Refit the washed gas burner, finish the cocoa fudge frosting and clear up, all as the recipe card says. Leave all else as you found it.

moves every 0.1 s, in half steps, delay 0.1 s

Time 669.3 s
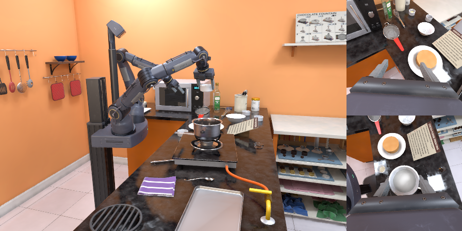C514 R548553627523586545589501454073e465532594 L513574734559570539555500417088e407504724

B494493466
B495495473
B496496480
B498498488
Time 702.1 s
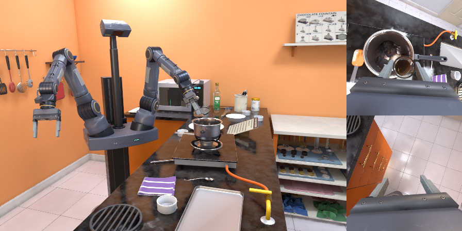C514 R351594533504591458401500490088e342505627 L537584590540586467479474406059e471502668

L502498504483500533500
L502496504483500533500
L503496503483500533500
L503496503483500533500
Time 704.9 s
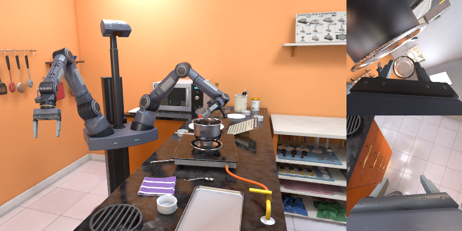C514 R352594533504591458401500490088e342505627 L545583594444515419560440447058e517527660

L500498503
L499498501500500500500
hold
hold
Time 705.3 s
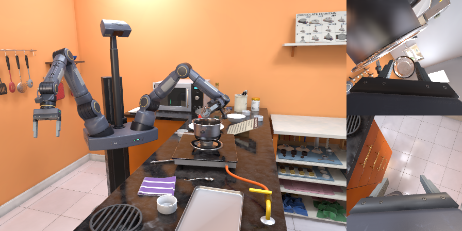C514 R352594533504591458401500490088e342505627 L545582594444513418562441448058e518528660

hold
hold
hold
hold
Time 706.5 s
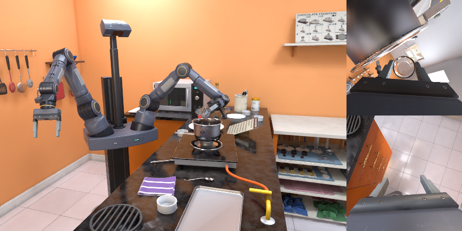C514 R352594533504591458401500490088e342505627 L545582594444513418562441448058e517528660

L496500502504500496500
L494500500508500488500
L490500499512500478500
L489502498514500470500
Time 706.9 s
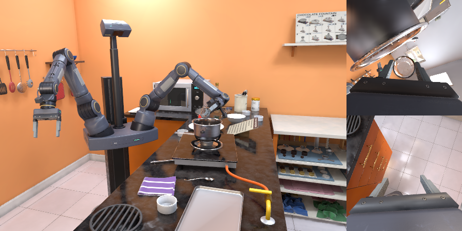C514 R352594533504591458401499490088e342505627 L544583594445519419558439446058e516526660

L489502498517500467500
L490502499517500467500
L490502496518502465500
L491502498518500465500
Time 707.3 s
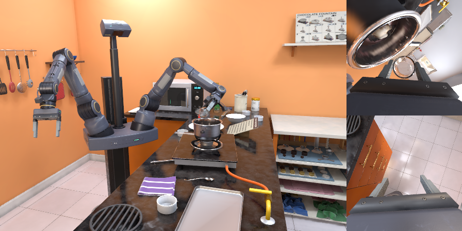C514 R351594533504591458401500490088e342505627 L542584593452541423543434438058e509519662

L490500496517500467500
L490498499517500467500
L491498498518500465500
L493498499518500465500
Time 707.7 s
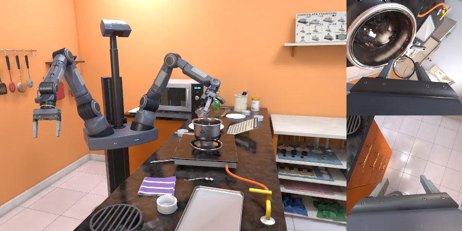C514 R351594533504591458401499490088e342505627 L540584592465562429525434430058e500513666

L491498498517500467500
L491496498517500467500
L493496499517500467500
L493496499518500465500
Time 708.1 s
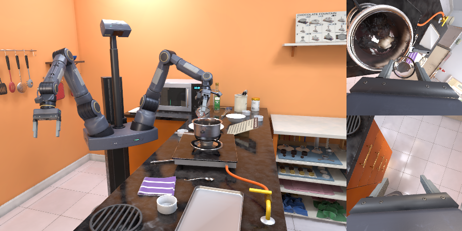C514 R351594533504591458401500490088e342505627 L539584591483577438509439421058e492508671

L494496500517500467500
L493494499517500467500
L494494500517500467500e469490504
L494492500518500465500
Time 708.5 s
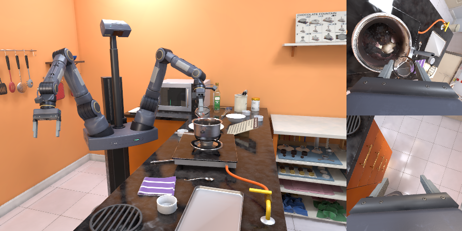C514 R351594533504591458401500490088e342505627 L537583591503586449495449414058e487505675

L490492502518500468500
L487490502517500467500
L478490504515502468500
L465490506513504471500
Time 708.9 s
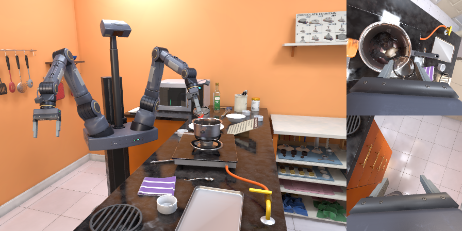C514 R351594533504591458401500490088e342505627 L535581591525588460484463409058e480503675

L441492511510506477500
L417496514508510480500
L403502515506512481500
L399510513505510483500
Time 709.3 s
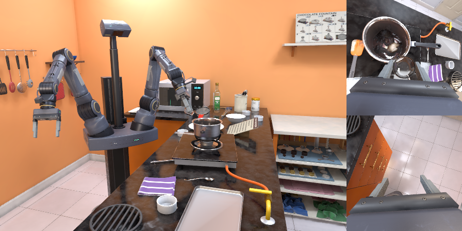C514 R351594533504591458401500490088e342505627 L521580593538585464473473408058e475501681

L400522506506510484500
L404534496506512484500
L416548483505512483500
L428560472503512484500
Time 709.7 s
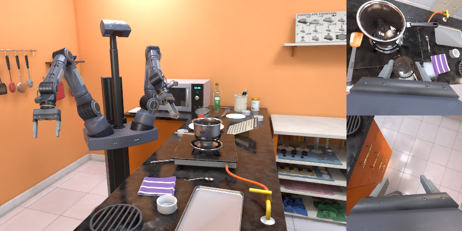C514 R351594533504591458401500490088e342505627 L501586593545581464462481409058e467500683

L437568462505512486500
L443572456505512486500
L448576450505512486500
L451576447505512486500
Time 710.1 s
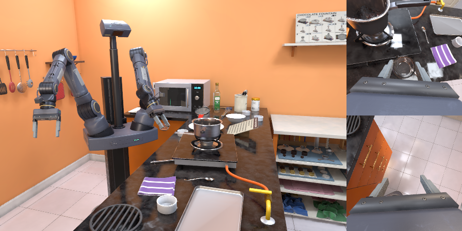C514 R351594533504591458401500490088e342505627 L487601584552577463453489412058e445503665

L454576447505512486500
L458568451503512484500
L468552463502508489500
L480532477503506494500
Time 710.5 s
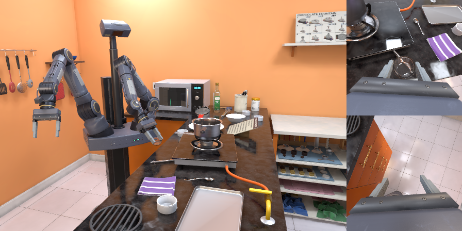C514 R351594532504591458401500490088e342505627 L478617572558572461445499416058e424517646

L492514490
hold
hold
L500498503499500499500
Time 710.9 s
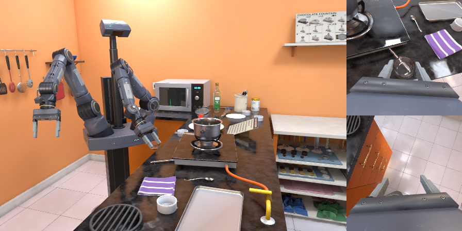C514 R351594533504591458401500490088e342505627 L476620570558571461444500417058e420521642

hold
hold
hold
hold
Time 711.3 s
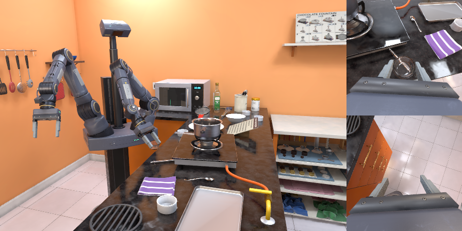C514 R351594533504591458401500490088e342505627 L476620570558571460444500417058e419522642

L503498503
L504498504
hold
hold
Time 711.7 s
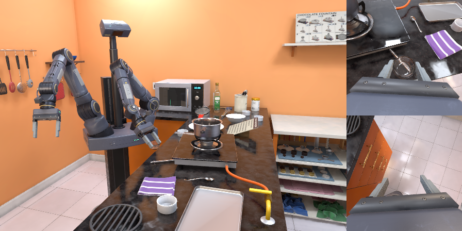C514 R351594533504591458401500490088e342505627 L476620570558571460444500417058e419522642

hold
B501498502
B504491508
B509482517
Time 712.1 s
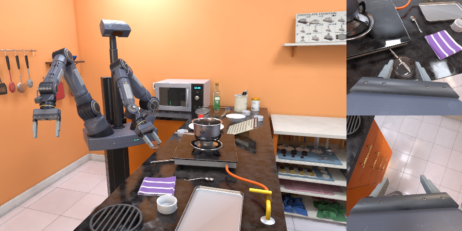C514 R352594532504591458401500489088e342505627 L476620570559571461444500417058e419522642

B515472527
B520463536
B523456543
B527450550
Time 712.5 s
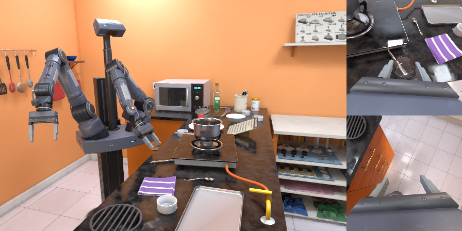C514 R356594516508591458402500481088e339505612 L477620565562571466452500413058e414522633

B530445555
B532442557
B533440559
B533439560
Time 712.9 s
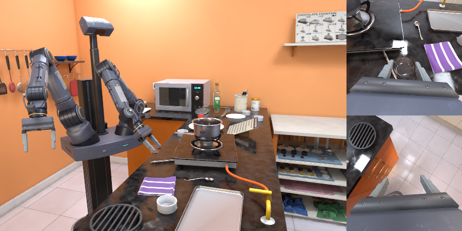C514 R367594487514591460406500465088e335505581 L478620555567571476467500406058e406522614

B532442557
B531444555
B527450550
B524455545
